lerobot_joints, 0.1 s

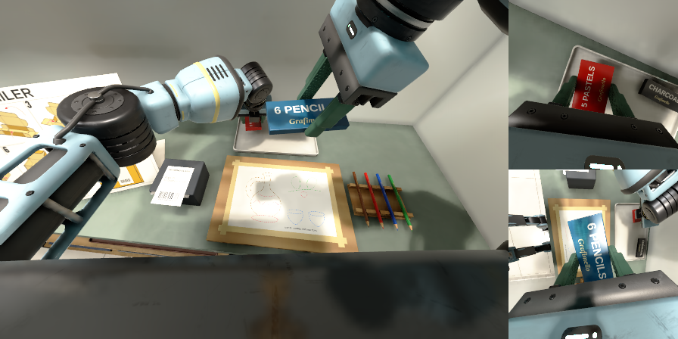R joints 132 37 -70 120 106 -93 -8, 399 -92 305, 20 26 -95, 97 6 22, 55. L joints 113 -1 -98 52 70 -68 62, 692 -8 54, 44 2 -90, 5 -100 0, 58. Torso joints 413. Base. Head -1 55. Camera 183 -2 467, 57 -1 -82, -2 -100 0
{"right_j1.pos": 132.2, "right_j2.pos": 37.5, "right_j3.pos": -69.8, "right_j4.pos": 120.3, "right_j5.pos": 106.2, "right_j6.pos": -92.9, "right_j7.pos": -7.7, "right_grip.pos": 50, "left_j1.pos": 113.1, "left_j2.pos": -1.5, "left_j3.pos": -98.4, "left_j4.pos": 51.6, "left_j5.pos": 69.6, "left_j6.pos": -68.0, "left_j7.pos": 61.9, "left_grip.pos": 52, "t1.pos": 412.7, "forward.pos": 0.0, "left.pos": 0.0, "turn_left.pos": 0.0, "pan.pos": -1.2, "tilt.pos": 55.4}

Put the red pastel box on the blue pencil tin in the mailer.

{"right_j1.pos": 132.0, "right_j2.pos": 37.5, "right_j3.pos": -70.0, "right_j4.pos": 120.4, "right_j5.pos": 106.0, "right_j6.pos": -92.8, "right_j7.pos": -7.7, "right_grip.pos": 47, "left_j1.pos": 117.1, "left_j2.pos": 7.9, "left_j3.pos": -98.3, "left_j4.pos": 67.8, "left_j5.pos": 70.7, "left_j6.pos": -69.5, "left_j7.pos": 61.3, "left_grip.pos": 50, "t1.pos": 414.2, "forward.pos": 0.1, "left.pos": -0.1, "turn_left.pos": 0.0, "pan.pos": -1.3, "tilt.pos": 55.3}
